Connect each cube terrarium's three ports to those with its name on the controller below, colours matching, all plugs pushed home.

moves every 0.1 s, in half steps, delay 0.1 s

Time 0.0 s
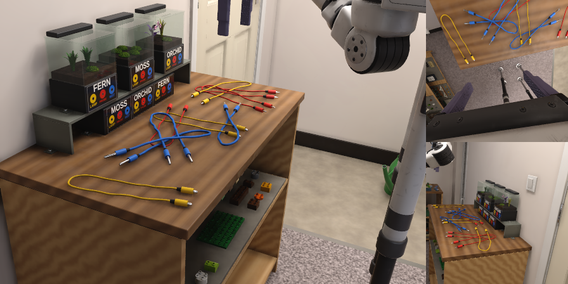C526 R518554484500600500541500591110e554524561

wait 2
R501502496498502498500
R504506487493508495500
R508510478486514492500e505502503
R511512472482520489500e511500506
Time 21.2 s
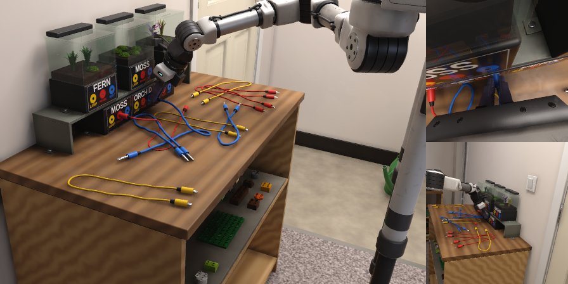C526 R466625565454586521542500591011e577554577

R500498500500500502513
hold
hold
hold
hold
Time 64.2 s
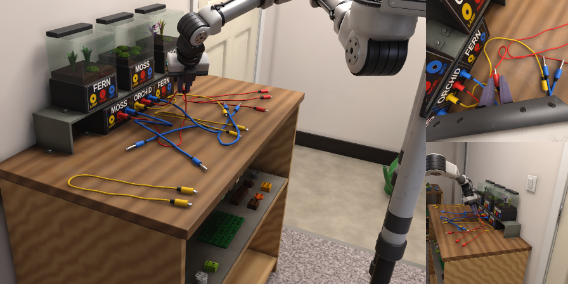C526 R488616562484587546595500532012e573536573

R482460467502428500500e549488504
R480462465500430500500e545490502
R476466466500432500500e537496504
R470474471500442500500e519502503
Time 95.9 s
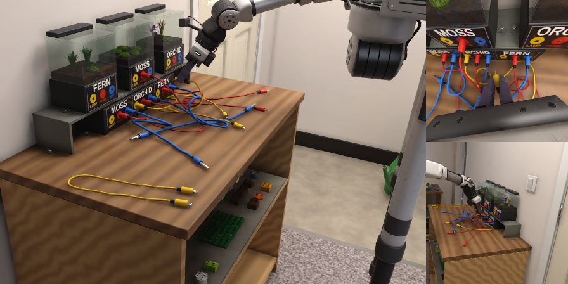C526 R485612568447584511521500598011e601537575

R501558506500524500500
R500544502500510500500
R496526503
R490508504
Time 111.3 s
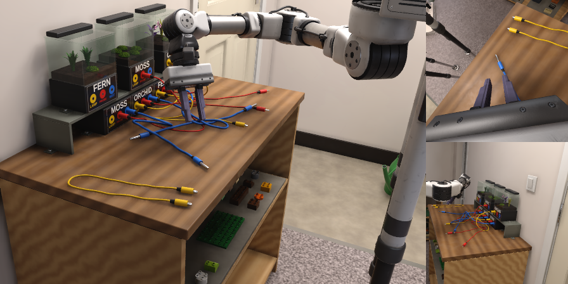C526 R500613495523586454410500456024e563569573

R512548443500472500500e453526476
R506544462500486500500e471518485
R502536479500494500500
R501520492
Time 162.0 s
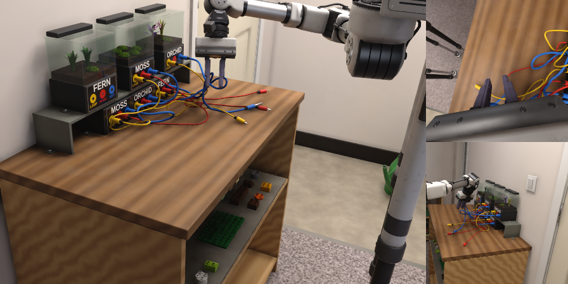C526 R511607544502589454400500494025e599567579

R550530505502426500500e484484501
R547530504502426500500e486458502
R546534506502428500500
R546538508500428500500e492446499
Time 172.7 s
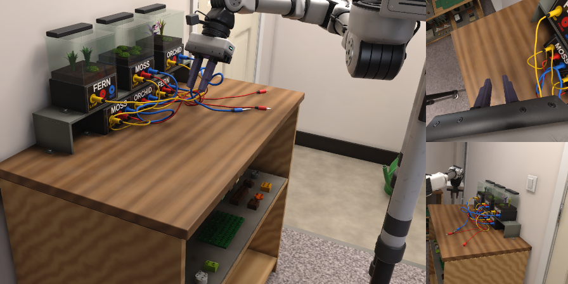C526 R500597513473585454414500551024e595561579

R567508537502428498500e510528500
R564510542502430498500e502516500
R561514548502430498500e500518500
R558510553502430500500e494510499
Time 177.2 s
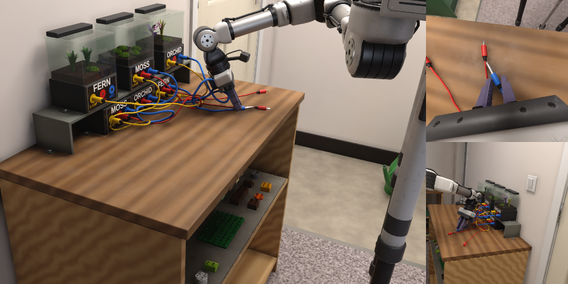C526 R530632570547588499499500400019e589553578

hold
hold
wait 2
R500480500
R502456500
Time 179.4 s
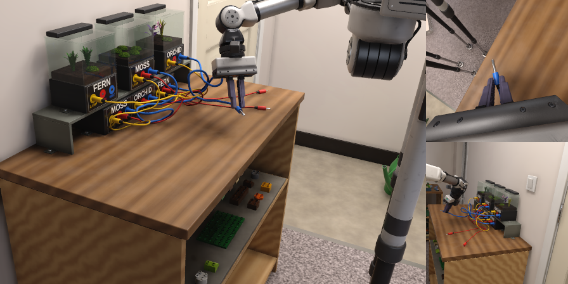C526 R525614527510588453402501479012e603540576

R441486464500576502500e508494497
R439486466498574502500e500496498
R436482471498574500500e489486498
R437482475500574500500e482488499
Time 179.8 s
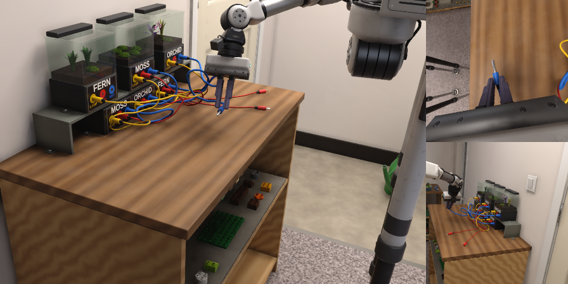C526 R513612519485588454405500531012e604538575

R436480481500576500500e474492501
R436480483500576502500e466500502
R435478487500576502500e454504504
R435478491500576502500e442508504
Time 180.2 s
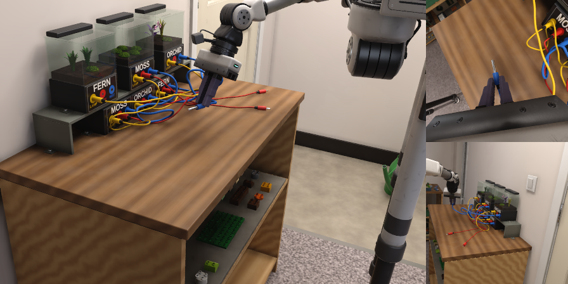C526 R501608514464587467432500573012e599536575

R434478495500576502500e427508503
R435478497500576502500e416502496
R433478502500576502500e406490486
R434480504500576502500e398502483
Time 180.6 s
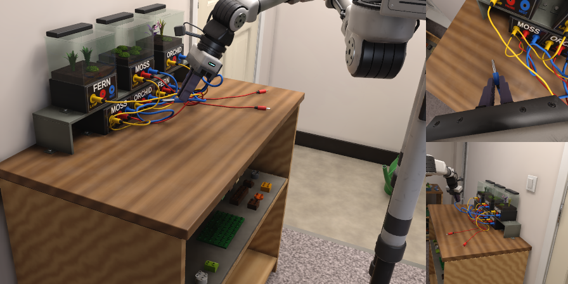C526 R488603513452587489477500597012e585537575

R428486509500572502500e392502476
R423494512500566502500e393498468
R422506518500550502500e409496465
R428516519500536500500e428506472
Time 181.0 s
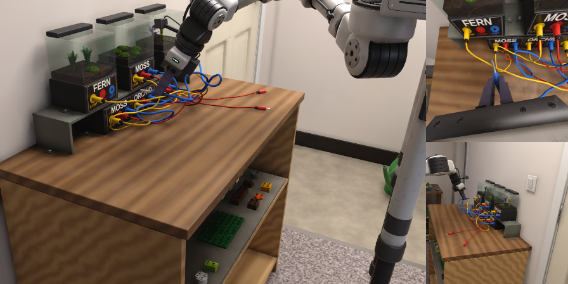C526 R473601514452587513525500597012e564537570

R445522520500520500500e454514484
R460522517e472516491
R476514512e487508496
R483504509
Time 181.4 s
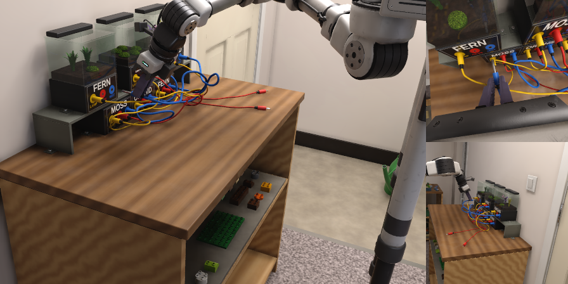C526 R461604517455587521541499591012e553539565

hold
hold
hold
R492496501494504491500
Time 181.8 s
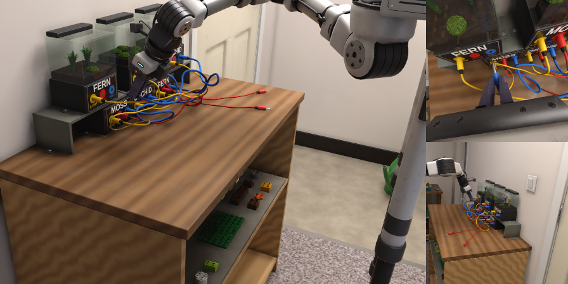C526 R459605518455587521541499591012e552539565

R487494504491504481500
R481494505491504483500
R481498509
R481498507
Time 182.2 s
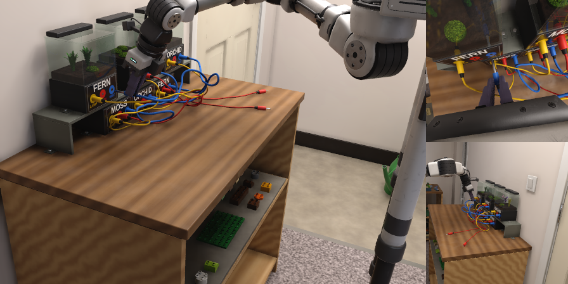C526 R457604519463591518543500590012e549540563

R483500507
R481500507
R480500512500500502500
R476500512
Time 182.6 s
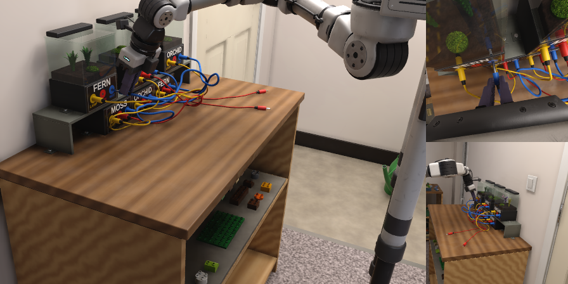C526 R453604520463591518543500590012e547541562

R474500513e488498492
R470500513
R468498516
R470498515
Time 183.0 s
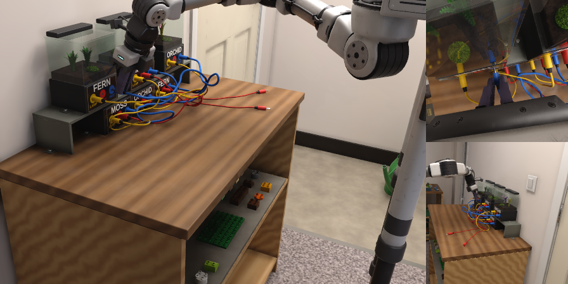C526 R450604522465592517543500590012e545541561

hold
R494500501
R502500498
R504500497
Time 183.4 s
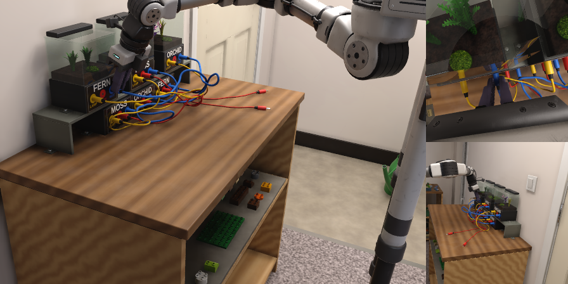C526 R448604523464592517543500590012e545542561

hold
hold
R504500497500500498513
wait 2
R504500497
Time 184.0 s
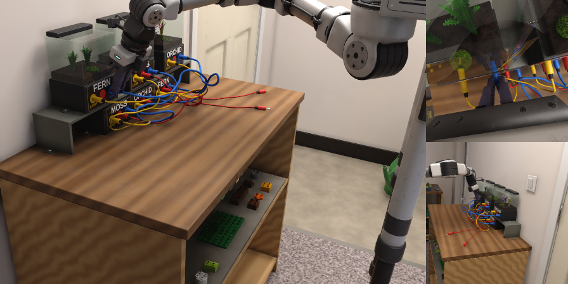C526 R448604523463591518543500590012e545542561

hold
hold
R502498500
R510482498
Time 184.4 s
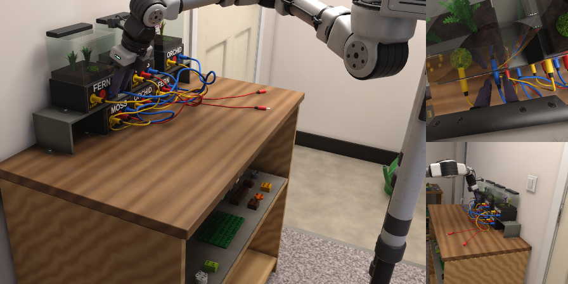C526 R448604523463591518543500590025e545542561

R522466498500498500500
R548454508500492500500
R571452522500482500500e581470534
R585462532500468500500
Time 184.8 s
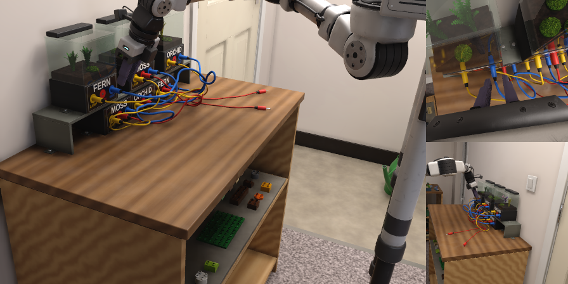C526 R455597524462591517540500592025e549539563

R583472532500452500500
R576484529498440500500
R570490526498434500500e602538537
R565494523498432500500e590544529
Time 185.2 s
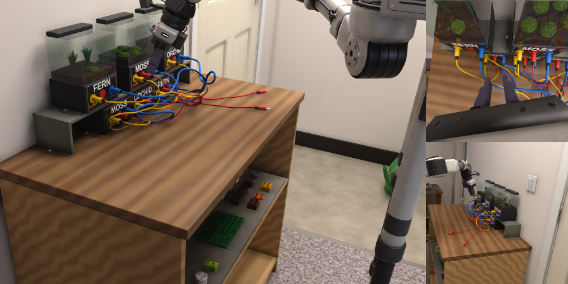C526 R470592530458591503507500600025e570539572

R563494521500430500500e581546522
R565496521500428500500
R565498523500428500500
R565502523498430500500
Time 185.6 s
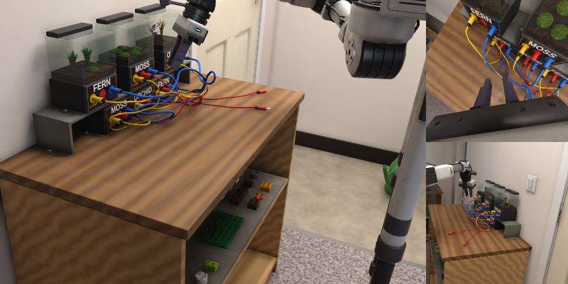C526 R483590535461590483459500591025e587549578

R565504523498430500500e541552505
R567504523498430500500e535544502
R567506525500428500500e531534501
R570508526500428500500
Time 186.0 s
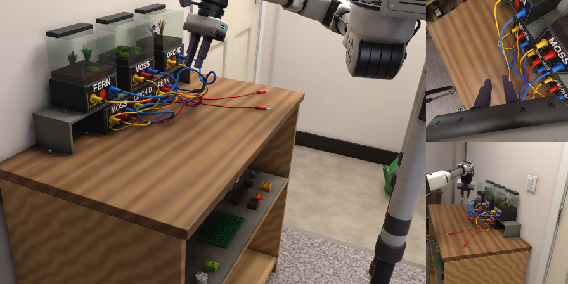C526 R497591540473590466422500562025e597559579

R568510527500430500500
R568512527498430498500
R568514529498430498500e506514499
R566516531500428500500e516478499
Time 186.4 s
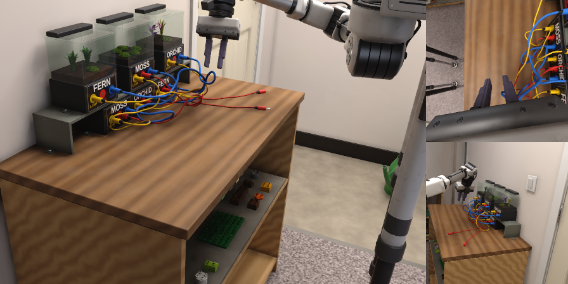C526 R510593545492590456402500518025e600567579

R567518533500428500500
R565520533500430498500
R563526536498430498500
R561528536498430498500
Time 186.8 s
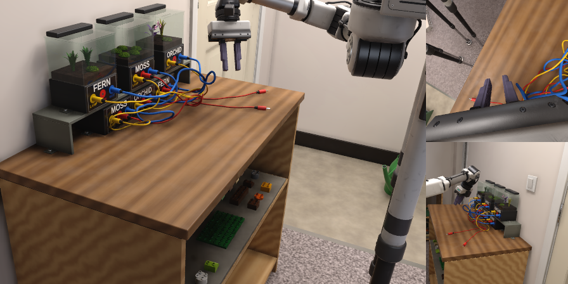C526 R523597552513589457405500470025e603566579

R560530538498430500500
R556532539500430500500
R554536541500430498500e522328488
R550540542500430498500e513304481
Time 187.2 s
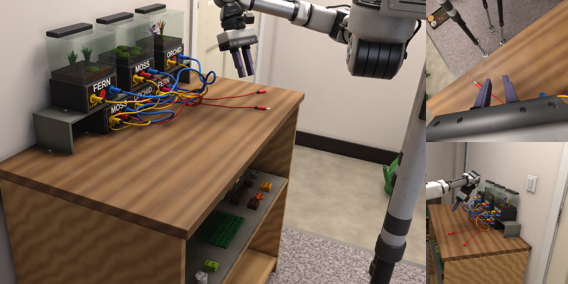C526 R535603560532589467429499429025e604568579

R553546548500428500500e509370482
R549558548498432500500e509470492
R539566546498442500500e508502499
R532570541500456500500e502500500
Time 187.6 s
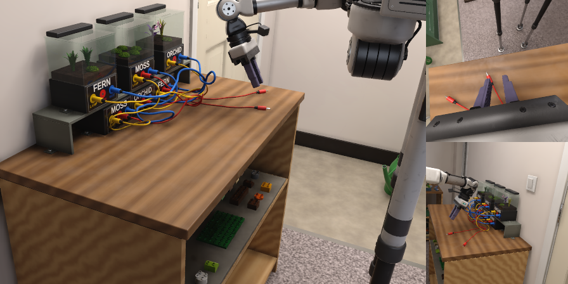C526 R544614569544589485468499405025e607545576

R524566530502470500500
R513558518500484500500
R506544509
R500524502
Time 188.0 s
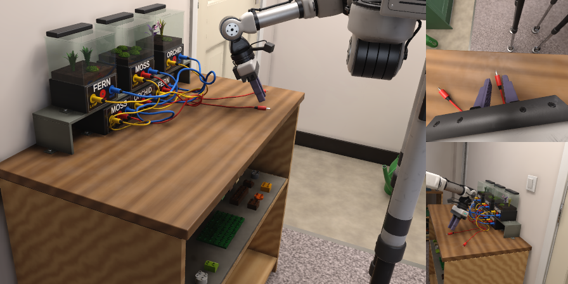C526 R548626575546588493487499401025e607547577

R500508500
hold
R500500500
hold
R500504498500498498500
R499510496501494494500
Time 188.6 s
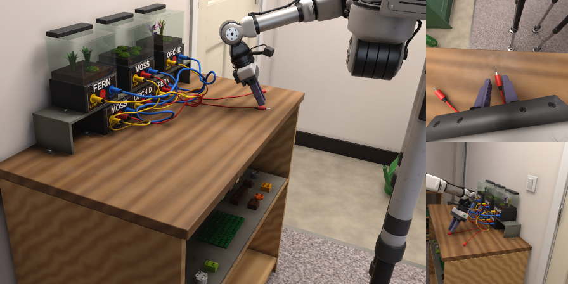C526 R548628575546589493487500401025e607549577

R499516496501494494500
R499516496499496496500
R502514498500498498500
R500514500
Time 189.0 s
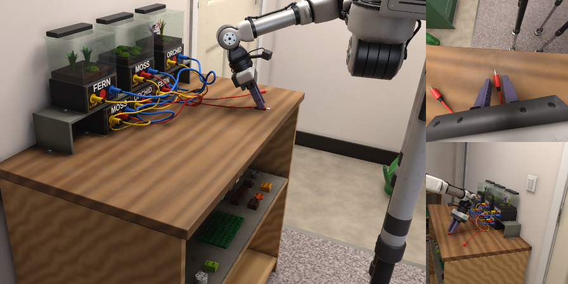C526 R548631574549587495490500401025e605551578

R500510500500500500475
R500506500
hold
hold
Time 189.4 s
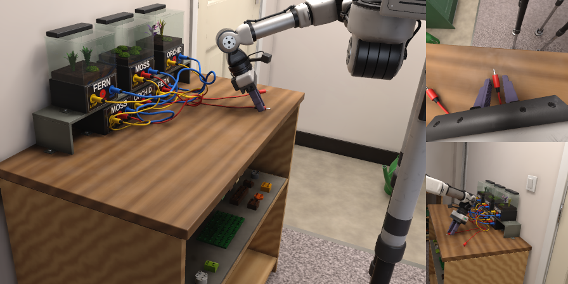C526 R548633574549587495490500400020e604552578

hold
hold
R500490500
R500472500e497478496
R496450501500510500500e503470495
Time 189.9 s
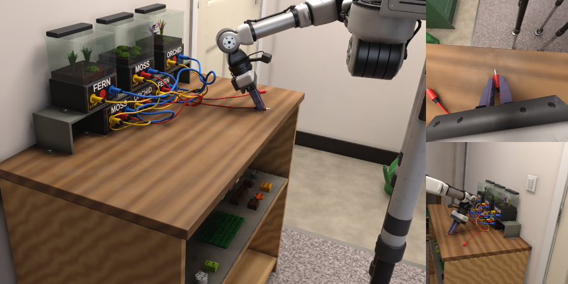C526 R548632574549587495490500400012e604552578

R490434502500526500500e503466493
R484434501500546500500e505476495
R478444500500564498500e501482496
R472456501500574498500e502490498
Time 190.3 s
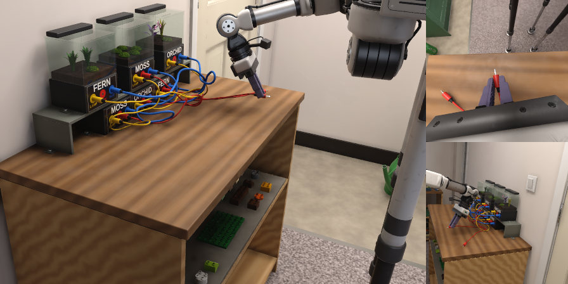C526 R547621574548587487474500403012e605546577

R470466501500576500500e506492497
R468470504500574500500e512496498
R468474504500574500500e516496497
R466476504500576500500e521492494
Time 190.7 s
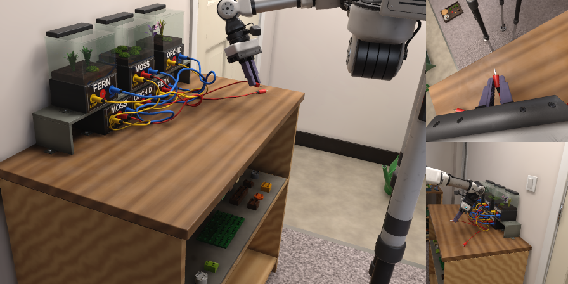C526 R541613574536587465430500429012e606544576

R465476506502576500500e521492494
R463476509502576500500e527488491
R461476509500576502500e529486491
R461478509500576502500e530482489
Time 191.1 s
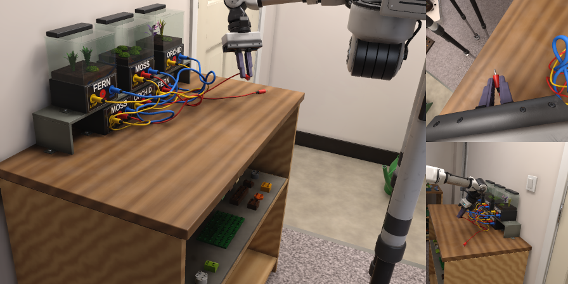C526 R534608575514587452404501474012e610542575

R459478511500576500500
R459482511500576500500e535504492
R458482514500576500500e537506491
R458482516500576500500
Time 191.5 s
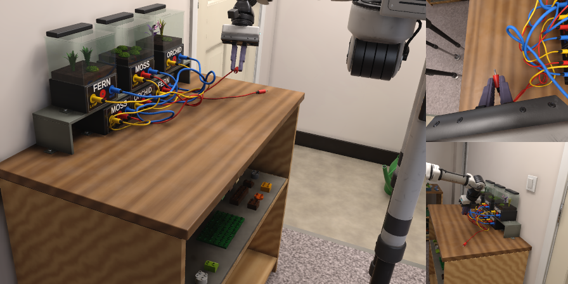C526 R526604577487587452403500526012e616540574

R458482517500576500500e530494489
R461486519500576500500e528488487
R459488519500576500500e522486488
R459486521502576500500e514476487
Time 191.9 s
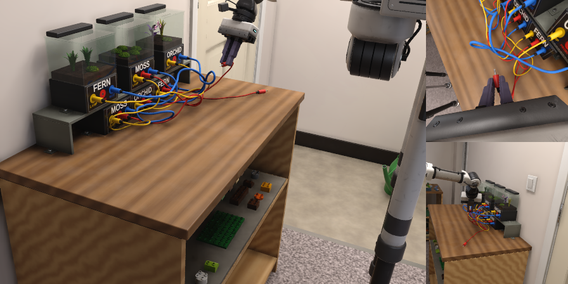C526 R517600580465587464429500571012e622539572

R459488519502576500500e506476489
R461492521502576500500e501482494
R463498523500576500500e494490499
R464504525500576502500e483498505
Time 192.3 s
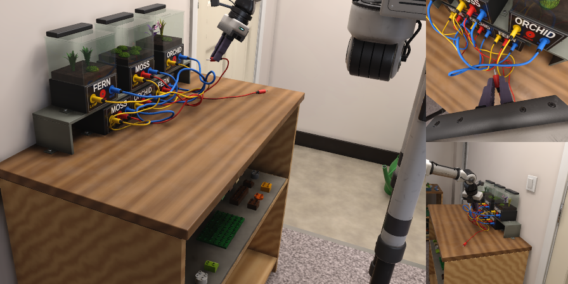C526 R509598584452587487474500597012e624535570

R462510527500576500500e471504511
R460518527500568500500e458510517
R458524528500556500500e449510519
R463528523502538502500e454520518
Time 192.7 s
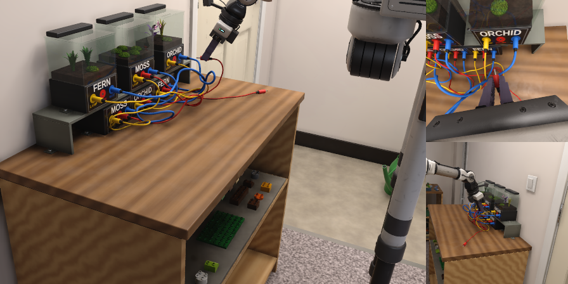C526 R501600589452587512524500597012e618536572

R469526518500520500500e464526516
R476518514500508500500e476524512
R482508511
R489502506
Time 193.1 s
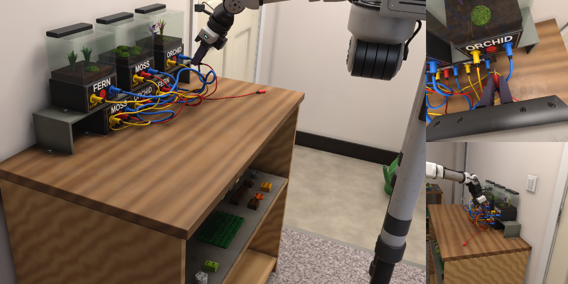C526 R495605593454587520541500591012e610540575

hold
hold
hold
R487498506500502502500
R474498513501504504500
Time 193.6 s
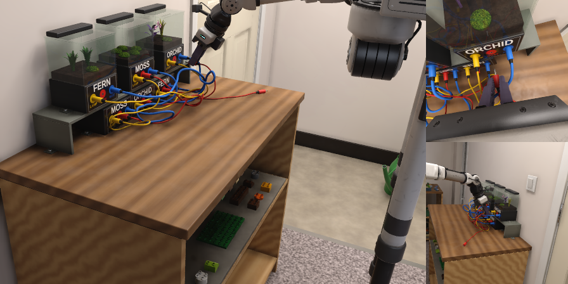C526 R493605594454587520541500591012e609540575

R466500516
R468500514
R474500513502500500500
R479500510
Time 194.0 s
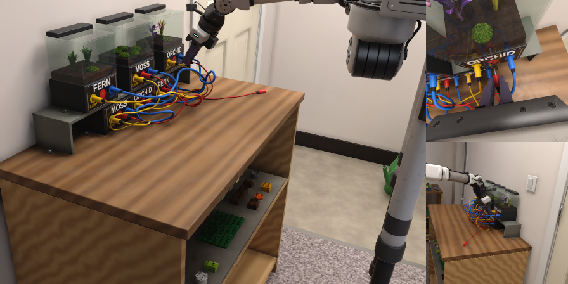C526 R487605596453586521543501590012e604542576

R483500509e482496501
R485500507
R483498507
R483500507
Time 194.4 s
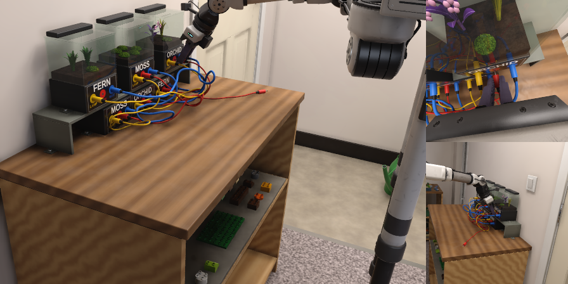C526 R484605598454586522543500591012e600542577

R477500510
R475500510
hold
hold
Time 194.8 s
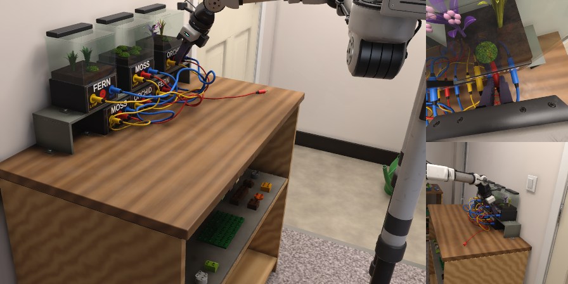C526 R481605599455587521543500590012e596543577

R492500503
R500500500
R500500498
hold
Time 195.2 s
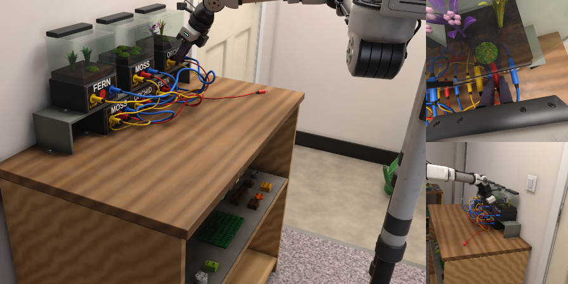C526 R481605599454586522542500591012e597543577

R500498498
hold
hold
R500498498500500500513
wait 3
